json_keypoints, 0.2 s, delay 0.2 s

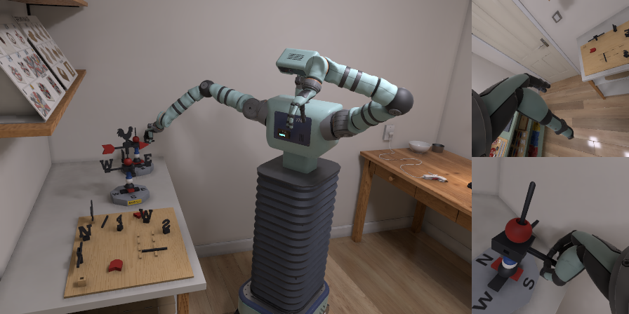R 247 -833 150, 28 -15 -95, -27 -96 7, 0, tips 15 29 90, 16 45 92, 5 38 55. L 421 199 501, 0 0 -100, -100 0 0, 81, tips 13 10 103, 18 -89 104, 3 -90 105. Base. Camera 1492 773 807, -74 -57 -34, -62 78 4
{"right": {"points": [213.2, -815.8, 263.8, 249.3, -823.8, 149.2, 243.9, -843.0, 150.6], "thumb": [14.7, 28.8, 90.4], "index": [16.1, 45.2, 92.0], "middle": [5.2, 37.5, 55.2]}, "left": {"points": [421.7, 199.0, 621.5, 370.9, 198.9, 501.7, 471.5, 199.1, 501.3], "thumb": [12.7, 10.3, 103.3], "index": [17.8, -89.0, 104.3], "middle": [3.4, -89.5, 105.2]}, "base": [0.0, 0.0, 0.000]}

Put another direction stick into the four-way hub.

{"right": {"points": [219.9, -816.6, 262.7, 256.3, -824.9, 148.2, 250.8, -844.1, 149.6], "thumb": [15.8, 32.6, 88.8], "index": [16.6, 41.9, 90.0], "middle": [5.3, 37.3, 55.1]}, "left": {"points": [421.9, 199.0, 621.5, 370.9, 198.8, 501.8, 471.5, 198.9, 501.2]}}
